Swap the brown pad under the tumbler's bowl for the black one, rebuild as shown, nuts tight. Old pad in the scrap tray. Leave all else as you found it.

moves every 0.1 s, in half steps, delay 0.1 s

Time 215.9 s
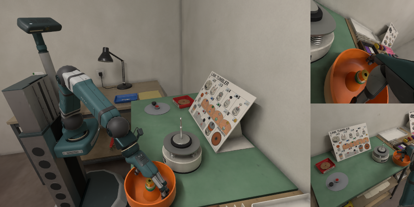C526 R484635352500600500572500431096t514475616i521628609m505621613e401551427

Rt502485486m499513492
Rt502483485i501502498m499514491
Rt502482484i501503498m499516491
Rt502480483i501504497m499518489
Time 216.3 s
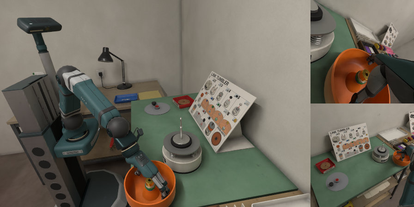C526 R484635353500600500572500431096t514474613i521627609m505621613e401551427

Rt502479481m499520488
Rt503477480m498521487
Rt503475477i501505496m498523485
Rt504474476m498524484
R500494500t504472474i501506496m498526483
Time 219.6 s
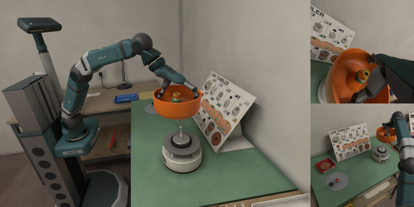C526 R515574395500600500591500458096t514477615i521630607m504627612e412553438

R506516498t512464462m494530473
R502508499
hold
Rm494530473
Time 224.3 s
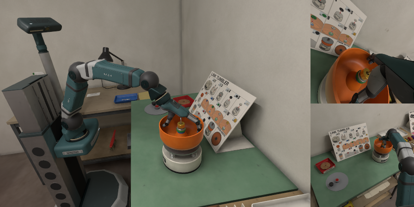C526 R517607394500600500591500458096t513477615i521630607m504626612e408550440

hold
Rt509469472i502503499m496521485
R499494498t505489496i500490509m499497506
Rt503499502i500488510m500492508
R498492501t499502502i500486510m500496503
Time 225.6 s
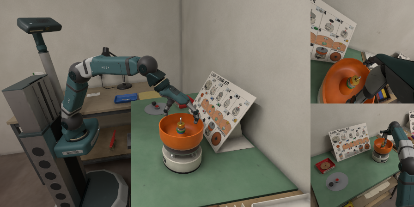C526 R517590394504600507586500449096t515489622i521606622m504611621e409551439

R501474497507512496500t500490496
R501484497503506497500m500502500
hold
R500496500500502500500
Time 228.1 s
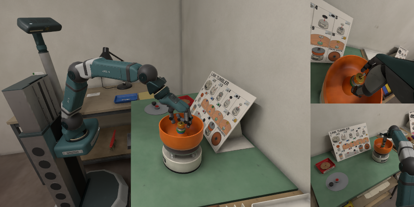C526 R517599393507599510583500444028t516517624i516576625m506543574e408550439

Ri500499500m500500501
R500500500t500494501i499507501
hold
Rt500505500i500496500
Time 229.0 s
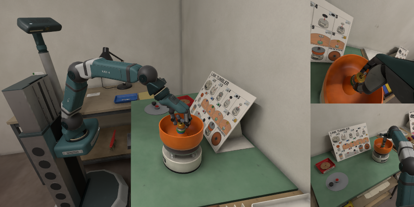C526 R517600393507599510583500444018t515524624i515570625m506543575e408550439

Rt500504500i500495500
Rt500504500
Rt500501500i500499500
Rt501505499i501495499m500500498
Rt501509498i501491498m500500497
Rt501510497i501490497m500500497
Rt501511497i501489497m500500497
Rt501511497m500500497
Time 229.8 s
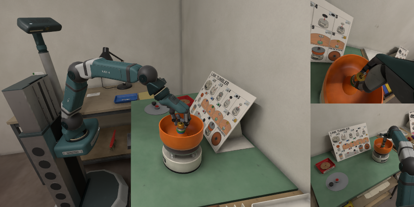C526 R517600393507599510583500444013t515528624i515567625m506544571e408550439

Rm500500497
Rm500500497
hold
Rm500500497
hold
Rm500500497
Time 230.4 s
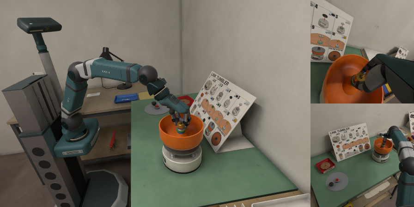C526 R517600393507599510583500444013t515528624i515567625m506544566e408550439

hold
hold
Rm500501498
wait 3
Rt501505499i501495499m500500501
Rt500496500i500504500m500500503
Rt498495500i502505500
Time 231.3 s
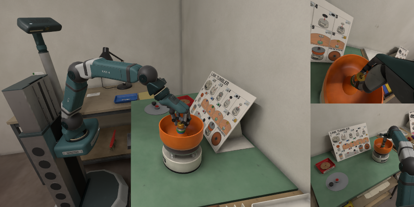C526 R517600393507599510583500444015t515527624i515568625m506545564e408550439

Rt492497500i507503500m500500503
Rt486502500i513498500
Rt484507500i515493500m500499502
Rt489509500i510491500
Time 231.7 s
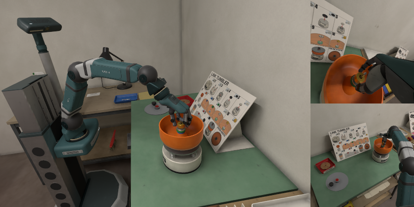C526 R517600393507599510583500444016t502526625i528568625m506544567e408550439

Rt498510500i503491499m500500502
Rt507512499i496489498
Rt510512499i493488497
Rt510507500i494491498m500500501
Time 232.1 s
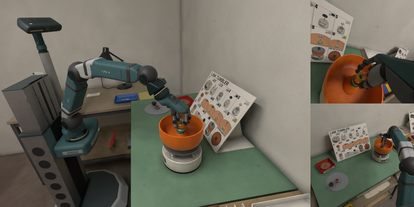C526 R517600393507599510583500444003t500535624i530561625m506544569e408550439

Rt510507499i494492497
Rt511507499i494492497
Rt512507498i493493496
Rt513508498i492492497
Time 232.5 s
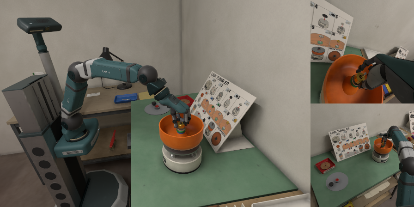C526 R517600393507599510583500444007t502532625i527563625m506544569e408550439

Rt513509497i492492497
Rt513510497i493490497
Rt512512496i495489497
Rm500500501
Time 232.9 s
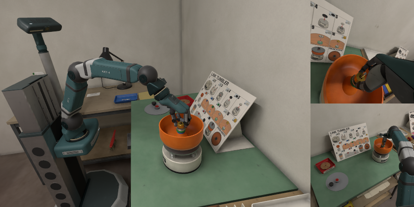C526 R518600393507599510583500444013t512527625i517566625m506544569e408550439

Rt504500499i498502500
Rt502497500i499505500
Rt501496500
Rt496497500i504503500
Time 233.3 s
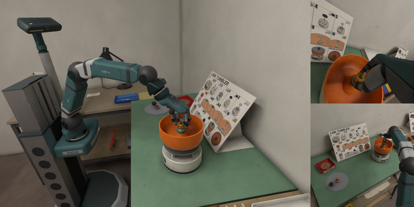C526 R517600393507599510583500444017t516525625i515570625m506544570e408550439

Rt488500500i511499500
Rt483506500i516494500
Rt484508500i514492500
Rt493510499i506491499
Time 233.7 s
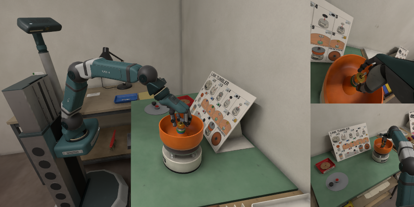C526 R517600393507599510583500444013t500528625i530566626m506544570e408550439

Rt503511499i498490498
Rt509513499i493488497
Rt511508500
Ri494492498
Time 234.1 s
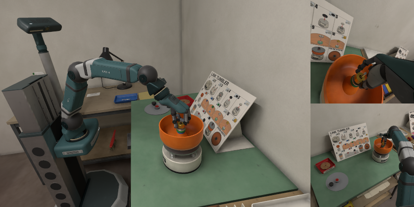C526 R517600393507599510583500444004t500534625i530561625m506544570e408550439

Rt511507499
Rt511507498i493492496
Rt512507497i493492496
Rt513508497i492492496
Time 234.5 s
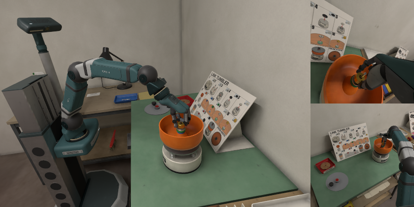C526 R517600393507599510583500444008t503531624i525564625m506544570e408550439

Rt513510497i493491497
Rt513511497i494490497
hold
Rt505500499i497501500
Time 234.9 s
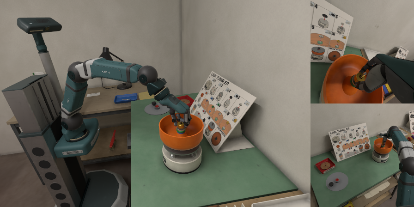C526 R517600393507599510583500444013t514527625i516566625m506544570e408550439

Rt503498499i498503500
Rt502496499i498505500
Rt499497500i501503500
Rt491499500i508501500
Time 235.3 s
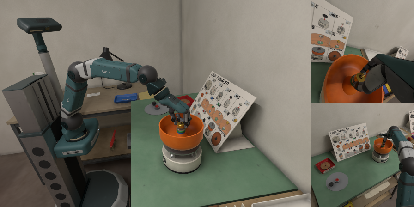C526 R517600393507599510583500444019t516524624i514571625m506544570e408550439

Rt484504500i515496500
Rt483508500i516493500
Rt489509500i510492500
Rt499510500i501491499
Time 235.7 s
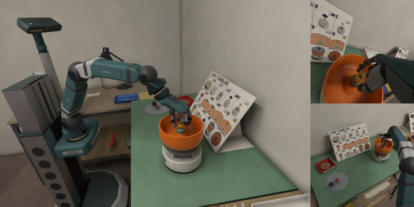C526 R517600393507599510583500444010t498530624i532565625m506544570e408550439

Rt507512499i495488497
Rt510512499i493488497
Rt510507500i494492498
Rt510507499
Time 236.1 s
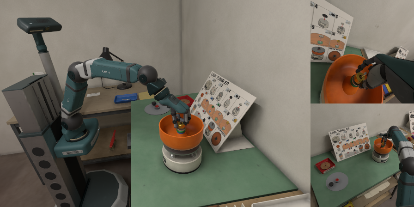C526 R517600393507599510583500444004t500534624i529561625m506544570e408550439

Rt511506499i494492497
Rt512507498i494492496
Rt513508497i493492496
Rt513509497i492492496
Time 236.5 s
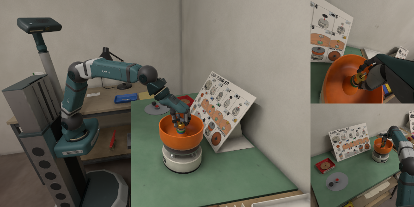C526 R517600393507599510583500444009t505530624i525564625m506544570e408550439

Rt513510497i492491497
Rt512512497
hold
Rt504499499i498502500
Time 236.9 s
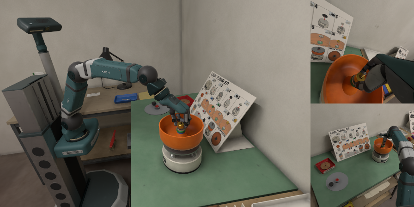C526 R517600393507599510583500444013t515528625i515567625m506544570e408550439

Rt502496499i499505500
Rt500496499
Rt494498500i505502500
Rt487502500i512498500
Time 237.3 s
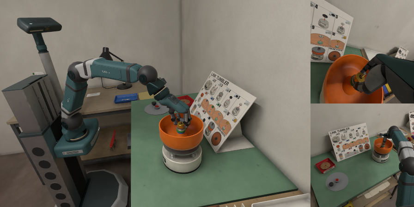C526 R517600393507599510583500444019t515524624i516571625m506544570e408550439

Rt483507500i516494500
Rt486509500i513492500
Rt495509500i505491499
Rt504511499i497489498
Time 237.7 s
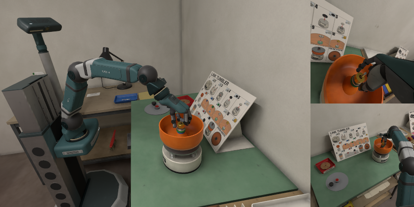C526 R517600393507599510583500444008t497531624i532563625m506544570e408550439

Rt509512499i493488497
Rt510508500i494491498
Rt510507500i495492498
Rt511507499i495492497
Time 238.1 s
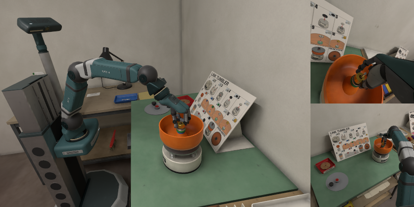C526 R517600393507599510583500444004t501534625i529561625m506544570e408550439

Rt512507498i494492497
Rt513507498i493492497
Rt513508497i492492496
Rt513510497i492491497
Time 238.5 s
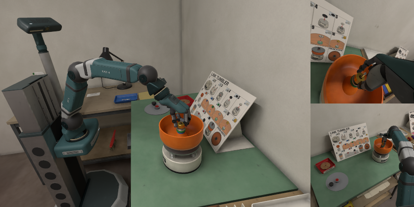C526 R518600393507599510583500444010t506529625i523565626m506544570e408550439

Rt512511497i493490497
Rt511513496
Rt506500500i498501500
Rt503497499i499503500
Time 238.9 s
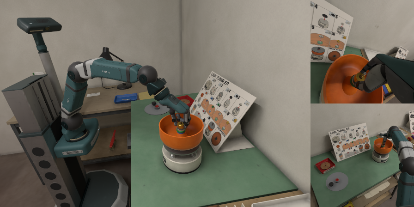C526 R517600393507599510583500444014t515527625i515567625m506544570e408550439

Rt502496500i500505500
Rt497497499i502503499
Rt489500500i509500500
Rt483505500i515495500
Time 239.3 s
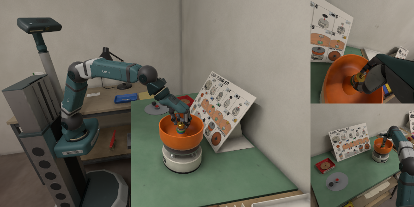C526 R517600393507599510583500444019t512524624i518571625m506544570e408550439

Rt484508500i516492500
Rt492509500i509491500
Rt501511500i500490499
Rt508513499i494488497
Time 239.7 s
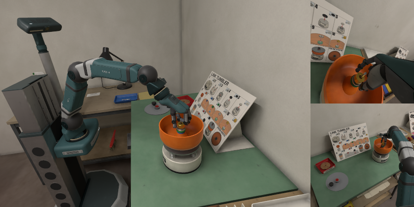C526 R517600393507599510583500444005t498533625i532561625m506544570e408550439

Rt509512499i493489497
Rt510507499i494492497
Rt510506499i494493497
Rt511506499i493493497
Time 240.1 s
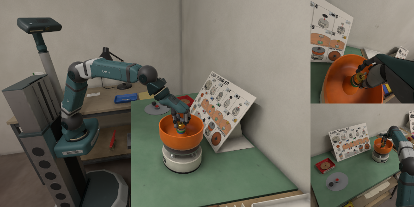C526 R517600393507599510583500444005t501533625i529561625m506544570e408550439

Rt512507498i493493497
Rt513508497i493492497
Rt513509497i493491497
Rt512511497i493490497
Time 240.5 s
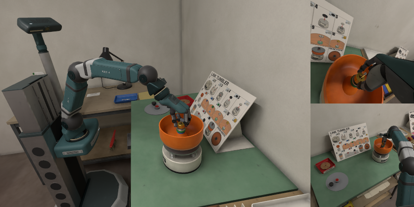C526 R518600393507599510583500444012t508528625i521565626m506544570e408550439

Rt511512497
Rt509513496
Rt504499499i498503500
Rt502496499i499505500
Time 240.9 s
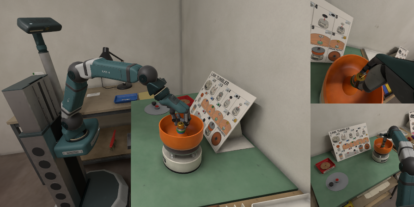C526 R518600393507599510583500444014t516527625i515567626m506544570e408550439

Rt499496500
Rt492498500i506502500
Rt485503500i513497500
Rt482507500i516493500
